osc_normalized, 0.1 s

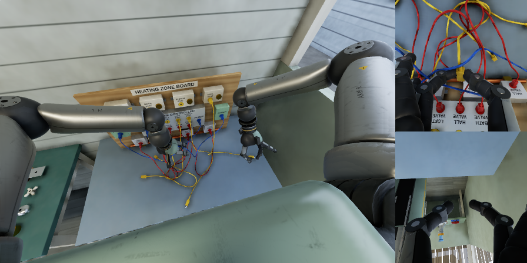R 329 -347 187, -57 -14 -81, 13 -99 8, 25, tips 0 -22 145, 23 102 129, 0 21 146, -23 103 129. L 470 35 164, 24 -5 -97, 11 99 -2, 6, tips 0 11 144, 23 -78 145, 0 -13 146, -23 -78 145. Base. Camera 128 -19 773, 58 -14 -80, -24 -97 0

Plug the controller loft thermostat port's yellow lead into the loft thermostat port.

[0.000, 0.000, 0.000, 0.000, 0.000, 0.000, 0.60, 0.000, 0.000, 0.000, 0.000, 0.000, 0.000, 0.000, 0.000, 0.000, 0.000, 0.000, 0.000, 0.000, 0.008, 0.012, -0.008, -0.091, 0.000, 1.00, 0.000, 0.000, 0.000, 0.000, 0.000, 0.000, 0.000, 0.000, 0.000, 0.000, 0.000, 0.000, 0.000, 0.000, 0.000]
